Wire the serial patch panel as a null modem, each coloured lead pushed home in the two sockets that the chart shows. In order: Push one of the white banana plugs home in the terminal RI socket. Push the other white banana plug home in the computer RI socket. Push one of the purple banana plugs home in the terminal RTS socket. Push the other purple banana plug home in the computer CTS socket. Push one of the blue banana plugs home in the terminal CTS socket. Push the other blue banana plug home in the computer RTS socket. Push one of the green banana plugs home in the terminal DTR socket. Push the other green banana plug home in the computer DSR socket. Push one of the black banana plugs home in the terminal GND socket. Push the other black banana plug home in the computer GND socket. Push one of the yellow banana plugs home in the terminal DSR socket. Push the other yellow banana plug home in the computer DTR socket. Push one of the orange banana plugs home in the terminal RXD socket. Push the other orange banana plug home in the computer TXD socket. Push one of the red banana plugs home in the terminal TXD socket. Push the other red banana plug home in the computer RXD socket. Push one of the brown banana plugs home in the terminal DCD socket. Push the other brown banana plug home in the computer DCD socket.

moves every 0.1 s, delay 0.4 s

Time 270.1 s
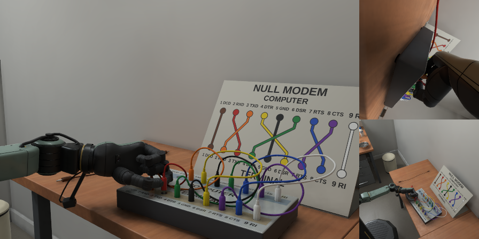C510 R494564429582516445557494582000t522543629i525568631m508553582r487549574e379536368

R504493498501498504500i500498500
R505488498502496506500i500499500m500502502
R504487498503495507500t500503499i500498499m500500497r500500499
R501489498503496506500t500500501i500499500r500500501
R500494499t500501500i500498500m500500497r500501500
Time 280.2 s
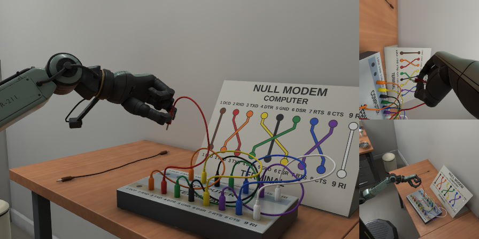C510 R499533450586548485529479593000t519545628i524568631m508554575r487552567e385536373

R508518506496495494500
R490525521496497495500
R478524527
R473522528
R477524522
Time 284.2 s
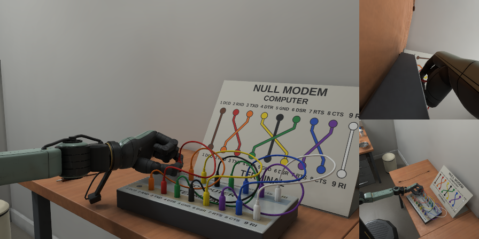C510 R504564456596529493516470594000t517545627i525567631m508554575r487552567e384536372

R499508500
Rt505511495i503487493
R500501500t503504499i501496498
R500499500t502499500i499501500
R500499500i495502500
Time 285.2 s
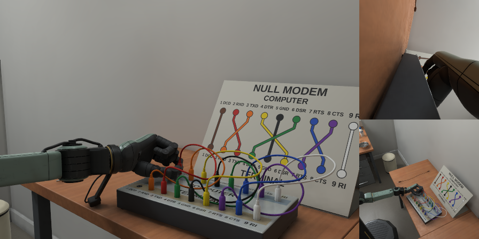C510 R503566456595529493516470594000t514544627i525568631m508554575r487552567e384536373

Rt507493501i499504500m500498509r500497509
Rt504498501m500499509r500498507
R500498499498499500500t502501500m500500506r500499505
R500497499496498501500t500503500i500499500m500501504r500500503
R500496500496498500500t500502500r500500502
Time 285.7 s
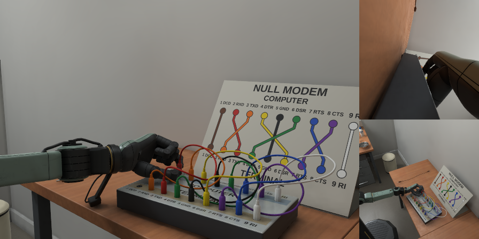C510 R504565456596529493516470594008t519537628i524576630m508553581r487549572e384536373

R499495500496498500500m500500501
R500495499496498500500r500500501
R500496499496498500500
R500496500496498500500
R499495501496497500500t500501500i500497500
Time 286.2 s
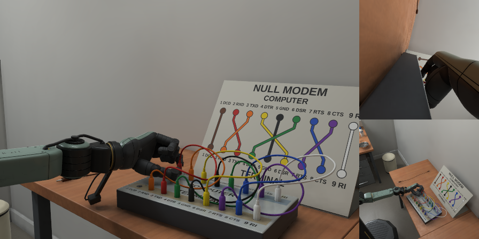C510 R503564456596529494513475596007t522538629i524575631m508553589r487548579e384536372

R500495500495497500500t500500499i500498499
R500495500495497499500t501505498i501494498m500500498r500500498
R500496500495497499500t500501500i500499500m500500501r500500501
R500497499495498500500t500501500i500498500m499500500r500501500
R500496500495498500500t500498501i500502501m500500502r500500501
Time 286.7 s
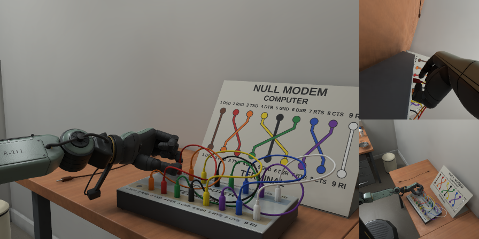C510 R503562456596529496509483598006t522538629i524574631m508552589r487548580e383536371

R500496500495497500500t500500501
R500496500495497500500t500500501i500500501
R499498500497498500500t500504500i500496500
R499499500499499500500t500505500i500495500
R500500500t500505500i501495500
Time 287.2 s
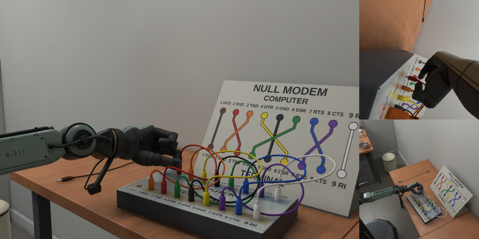C510 R503559456596528498504493600003t522540628i524572630m508552589r487549580e383536371

Rt500504500i501495500
Rt500503500i501495500
Rt500503500i500496500
Rt500504500i500495500
R500501500t500505500i501495499
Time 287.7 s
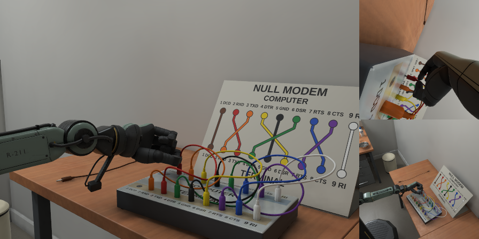C510 R503559456596528500501496600000t522545629i525568631m508552590r487548580e383536371

R500503500t500505499i501495498
R500507500t500502498i500498498
R500512500t501509494i502491494m500500497r500500498
R499516500t502515491i503485490m500499496r500500496
R499515500t504516491i503484490
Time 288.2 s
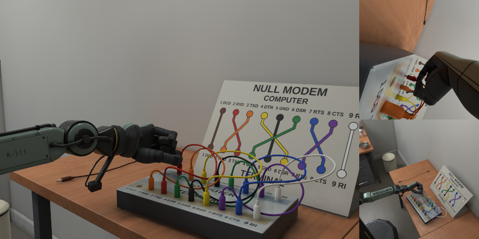C510 R503559456596527500501496600000t522547630i525564632m508552590r487548580e383536371

Rt504516491m500500496r500500496
Ri503484490m500500496r500500497
R500509499t504517490i503484489m500500496r500500497
Rt504518490i503483489r500500497
R500504499t504514492i503487491r500500499
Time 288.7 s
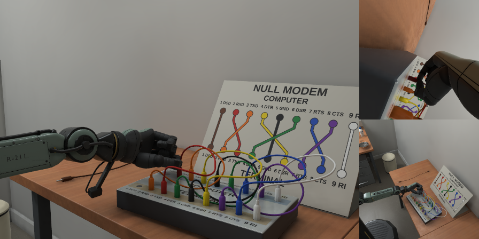C510 R503561457596527500501496600000t521548629i525563631m508551586r487548576e383536372

R500499499t503504496i501498496m500500503r500500503
R500498500t502494499i499508499m500501507r500500507
R500498500t502499500i499505500m500500504r500500507
R497497500t502498501i499504501m499501505
R494495500t501496501i499504501
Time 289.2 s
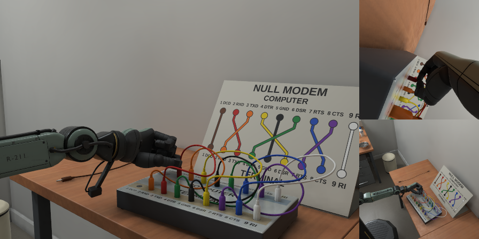C510 R503561456596527500501496600000t520548629i525563631m508551582r487548572e383536371

R490489500t500492500i499507500
R486481500
R479475502498498504500
R471471506496496510500i500501500
R469477508494495515500
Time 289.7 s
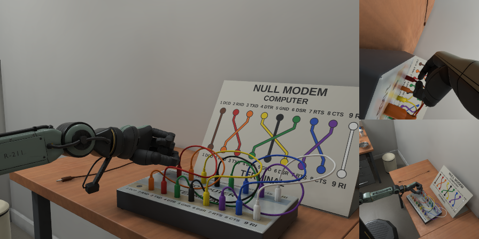C510 R501559456596528500501496600000t523543629i524570631m508552589r487548580e382536371

R472488510493493518500
R475495512493492520500
R476497513492492521500
R475497513491492522500
R474498514491491523500
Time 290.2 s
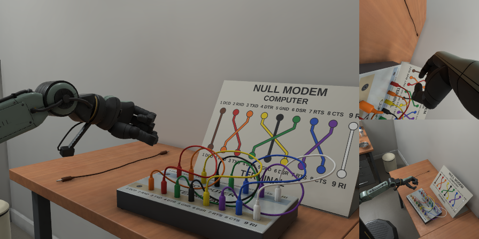C510 R487547459590543503495503600007t522538628i524575631m507552590r487548580e379536368

R473500514492491523500
R472503515492491523500
R472506515491491523500
R471509516491491523500
R470511517491492524500
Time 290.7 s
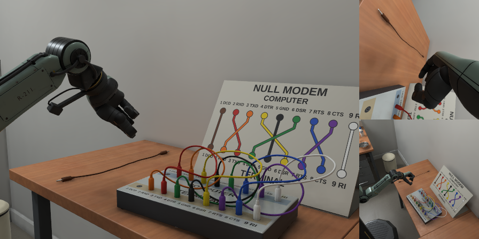C510 R472547466565576507476512596007t522538628i524575631m507552590r487548580e390535379

R469514517491492523500
R469517517491491523500
R468519518491491523500
R469521518492492522500
R472525516493493521500
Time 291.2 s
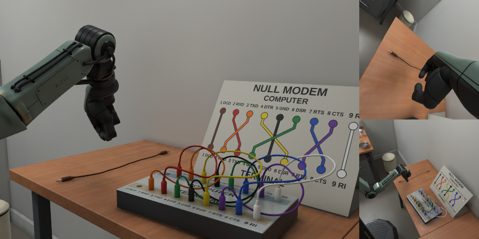C510 R454553475528596500455513588007t522538628i524575631m507552590r487548580e402531393

R476526514494494519500
R482523510495495514500
R487518507497496509500
R493509503
R498502501
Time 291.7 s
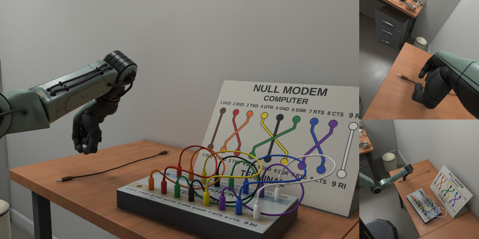C510 R435565483489598485438505578007t522538628i524575631m507552590r487548580e410524405

hold
hold
R496508496500501501500
R491517491
R489521489
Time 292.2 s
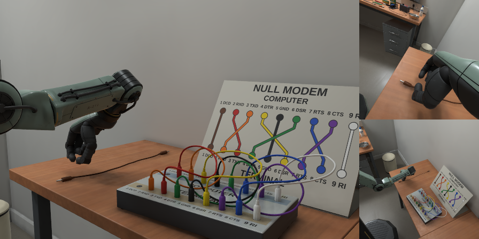C510 R430571486479596480434501575007t522538628i524575631m507552590r487548580e413521410

R490520491501501500500
R494517495
R498513498
R499507499
R500503500
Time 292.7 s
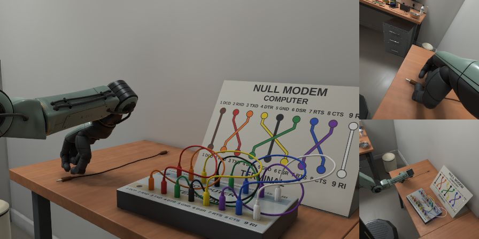C510 R426578482478596481435500576007t522538628i524575631m507552590r487548580e410524407

Rt500500501
Rt500501501i500499500
Rt499504501i500495500
hold
Rt499503501
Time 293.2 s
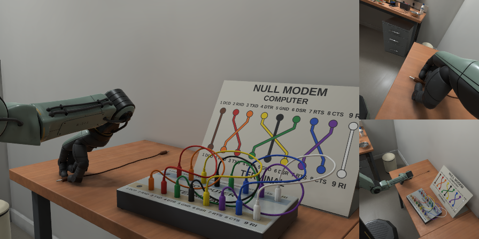C510 R425582481477596482435499576007t523538628i524575630m507552590r487548580e408525405

Ri501495500
Rt500502500
Ri501495500
Rt500501499i500498498m500500499
Rt500508496i501492495m500500497r500500497
Rt501514493i502487492m501500496r500500496
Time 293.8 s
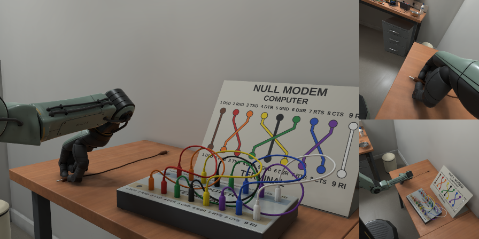C510 R426582481478596482435500576001t523541628i524570631m507552590r487548580e409525405

Rt502516493i503486492m501500496
Rt502516493i503486493m500500496r500500496
Rm500500496
Rm500500496r500500497
Ri503486492m500500496r500501497
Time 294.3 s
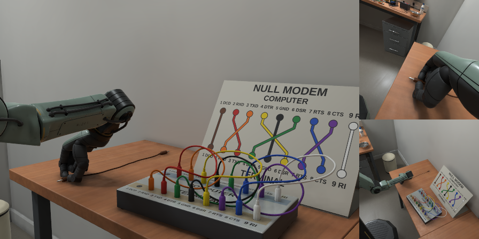C510 R425583481477596482435499576000t523542627i525566629m508552587r487548577e408525405

R499500500
R500490499501501497500m500500496r500501497
R501478497503503493500t502514493i503487493r500501497
R504474493506504489500t502512494i502490494m500501497r500501497
R508477489507504486500t502513494i503488493
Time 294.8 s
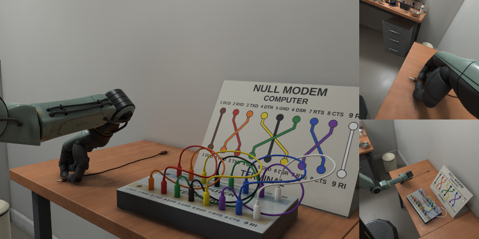C510 R425583481477596482435499576000t523543627i525566630m508553581r487549573e408525405

R512479486507505483500t502515493i503486492r500502498
R514479484508506481500t502515492i502485491m500501499
R515479483510507480500t502517491i499484490
R515480483510507479500
R515481483509507478500
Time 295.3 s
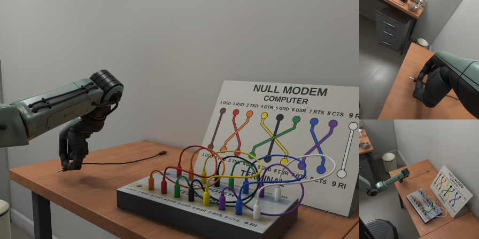C510 R428573479492599490440503580000t523543628i526567630m508553576r487550568e402529397

R516481483509506478500
R516481483509506479500
R517482483510507479500
R518483483510507478500
R521486481509507478500
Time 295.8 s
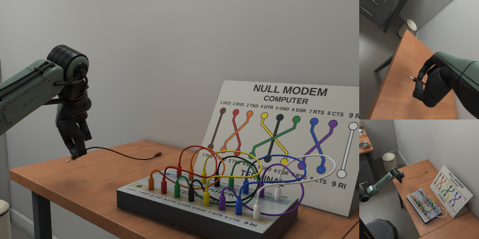C510 R438561470531595506454509588000t523544628i526567631m508554575r487552567e389535380

R526491479509507478500
R531495477510507478500
R535500476510506479500
R539505474509506480500
R538508475508506482500
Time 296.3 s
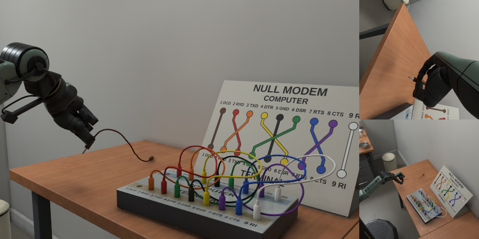C510 R450550461567573516469508595000t523544628i526567631m508554575r487552567e375536363

R530513480506504486500
R523518485504503490500
R520519487503503492500t503516492i502484490
R515519489502503494500
R510520493501502497500t503513493i502486492
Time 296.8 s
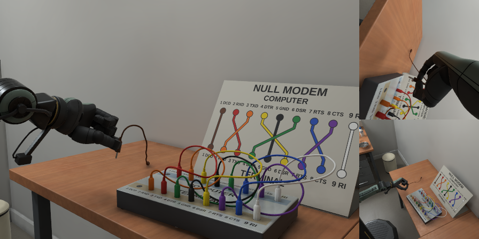C510 R470548447590540516482500598000t523544628i526567631m508554575r487552567e362534353

R505515497t502511495i502489494
R502507498t502507497i502492496
hold
R499500500
hold
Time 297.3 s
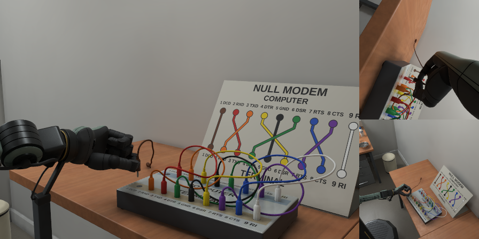C510 R480558441595527514486496599000t523544628i525566631m508554575r487552567e360534355

hold
hold
R499503501501500498500
R499506501501501496500
R499508500
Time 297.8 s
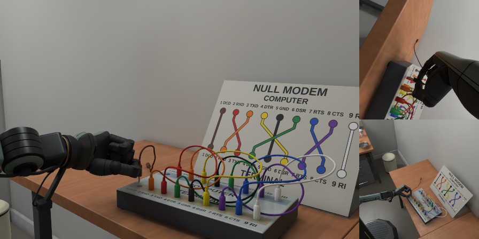C510 R480559440595527514487496599000t523543628i526566631m508554575r487552567e360534355

R500507500
R500504500
hold
hold
hold
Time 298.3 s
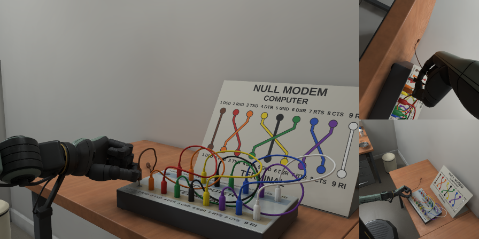C510 R480562440596524513487496599000t523543628i526566631m508554575r487552567e360533355

R500505500t502511495i501490494
R500509500t502513494i501489493
R500508500t503514493i502487492
Rt502511494i502489494
R500501501t501504498i501496498
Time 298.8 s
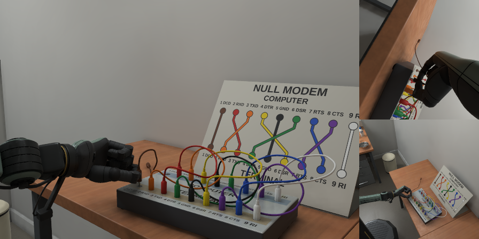C510 R480562440596524513487496599000t523543629i526566631m508554575r487552567e360533355

R500500501t500499500i501500500
Ri500501500
R500499500t501499500i500501500
R500499500t501499500i500501500
Rt500496500i499503500
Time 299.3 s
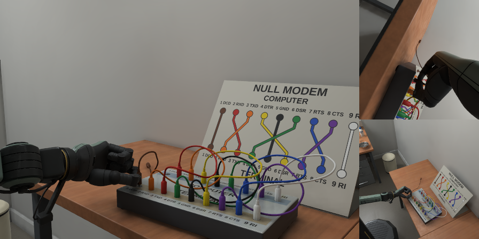C510 R480564440596524513487496599000t522543628i525566631m508554575r487552567e360534355

Rt500495500i499507499m500499504r500498504
Rt500496500i499506499m500498508r500497507
Rt500499500m500498509r500497509
R500499500t500502500m500499509r500498508
R501494501m500500506r500499506
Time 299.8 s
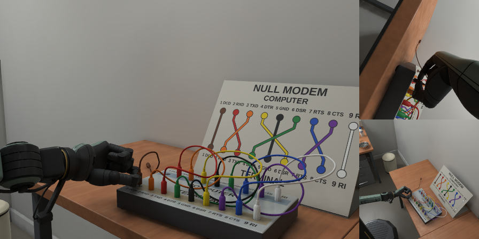C510 R480564440596524513487496599003t523540628i524569631m508554576r487552567e360534355

R501489501i500499500m500501505r500500504
R501487501t500501500m500501502
R501489500t500504498i501496498m500500499r500501498
R501493500t500499500i500499500m500500501r500500501
Rt500503499i501497499m500500499r500500499
